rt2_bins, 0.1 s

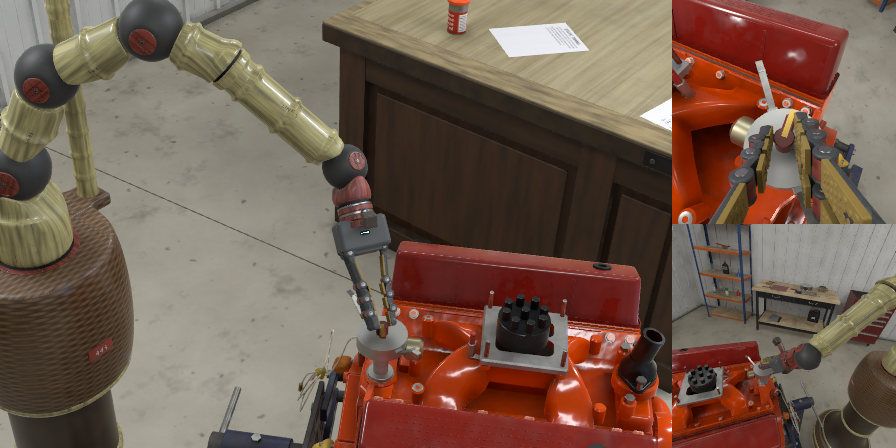R 742 230 302, 60 -37 -71, -52 -85 0, 21. Camera 1507 -851 1482, -50 63 -59, 78 63 1

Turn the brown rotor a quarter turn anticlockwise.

0 128 127 128 129 128 141 241
